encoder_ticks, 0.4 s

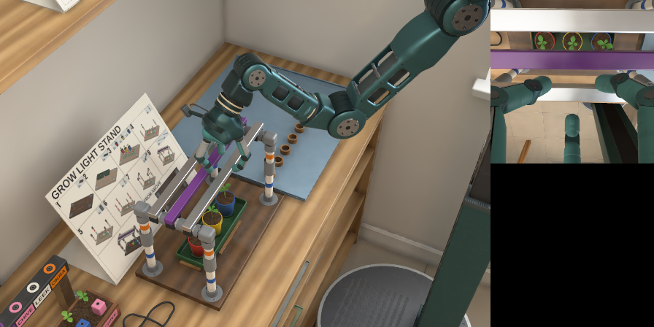R joints -37 32 101 15 -94 160, 464 321 303, 4 1 -100, -47 -88 -3, 54, tips 0 -35 153, 32 19 153, -29 17 153. Torso joints 835. Base. Camera -54 1199 1327, 32 -62 -71, -89 -46 0
1629,2414,3194,2222,983,3874,54,0,-35,153,32,19,153,-29,17,153,835,0,0,2048

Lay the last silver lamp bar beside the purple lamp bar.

1629,2502,3235,2228,857,3909,70,0,-43,153,38,22,153,-38,22,153,835,0,0,2048
